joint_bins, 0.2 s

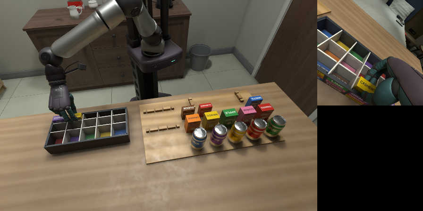R joints 44 47 -46 81 76 65 -93, 335 -517 74, 1 1 -100, 95 -31 1, 20, tips 15 28 124, 24 64 125, 6 63 126, -10 43 56, -22 42 51. Torso joints 560. Base. Camera 905 -419 623, -59 31 -74, 49 87 -3

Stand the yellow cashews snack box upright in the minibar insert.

128 128 128 128 128 128 128 15 128 124 129 128 129 128 128 130 129 128 128 128 128 128 128 128 128 128 128
